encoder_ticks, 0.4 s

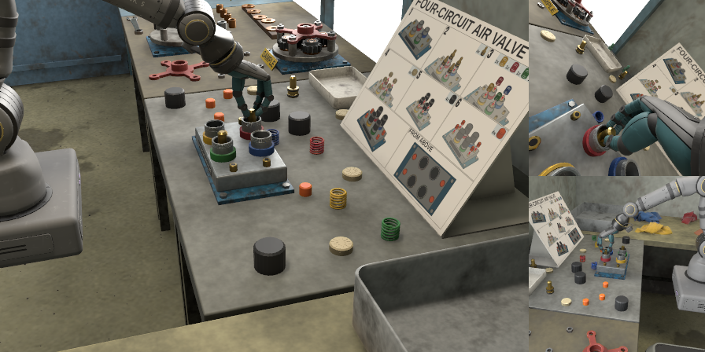R joints 3 9 4 112 12 24 -19, 519 33 91, 0 0 -100, 99 17 0, 8, tips 11 27 104, 21 47 105, 6 48 105. Torso joints 509. Base. Camera 260 -1034 562, 22 84 -49, 96 -27 -2
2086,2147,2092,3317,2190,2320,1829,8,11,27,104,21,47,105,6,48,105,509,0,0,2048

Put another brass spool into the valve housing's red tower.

2086,2154,2094,3322,2193,2308,1825,0,14,39,100,18,41,103,5,43,103,509,0,0,2048
